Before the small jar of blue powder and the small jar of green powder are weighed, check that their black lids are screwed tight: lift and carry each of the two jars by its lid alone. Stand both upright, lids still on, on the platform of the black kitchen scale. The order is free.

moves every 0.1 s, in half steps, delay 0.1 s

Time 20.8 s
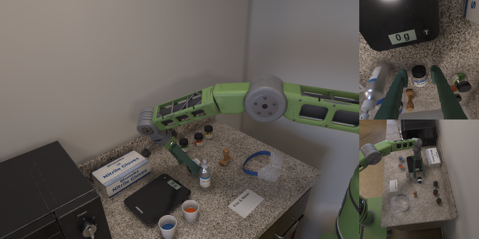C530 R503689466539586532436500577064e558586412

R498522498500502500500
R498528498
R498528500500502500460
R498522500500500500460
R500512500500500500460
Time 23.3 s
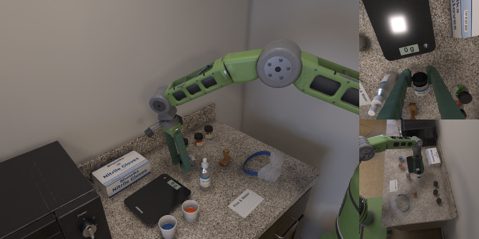C530 R495682459512599510437500578042e566561417

R472488473478500527500
R472488473476500527500
R470490475476500527500
R472492475475500528500
R472490473477500529500
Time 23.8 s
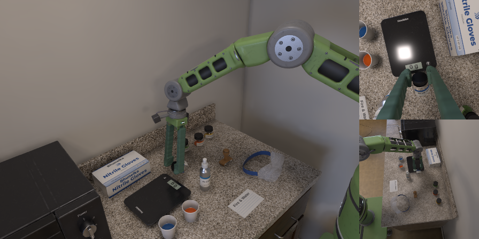C530 R487679451486598488437501578042e574551422

R472490473478500527500
R472492473478500527500
R472494475475500528500
R472492473475498528500
R470492473477498529500
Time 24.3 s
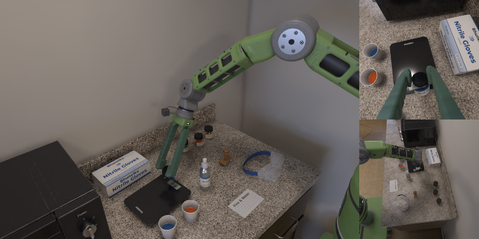C530 R479676444462587468437500578042e578550428

R468494471477500529500
R470492471475500528500
R468492471475500528500
R464494470477500529500
R465494468478500527500
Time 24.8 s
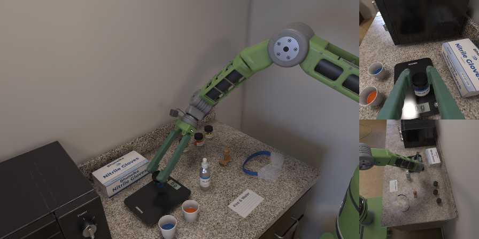C530 R470674436442565451436501577042e578557434

R465494466478500527500
R465498468480502525500
R468504473484502522500
R479510480490500513500
R489514490
